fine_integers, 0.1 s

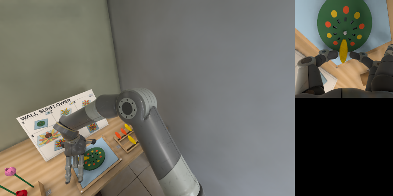R 439 482 38, -2 7 -100, -100 -2 2, 31, tips 0 -29 158, 30 125 156, 0 26 160, -30 122 159. Base. Camera 27 146 751, 80 -10 -60, -13 -99 0
43935,48170,3775,-22117,21757,1013,3146,0,-2852,15780,3034,12546,15631,0,2623,15998,-3034,12198,15947,0,0,0

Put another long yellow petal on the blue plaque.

44028,48078,5054,-22022,21853,1008,3166,0,-2822,15798,3034,12505,15687,0,2637,15989,-3034,12517,15632,1,0,3
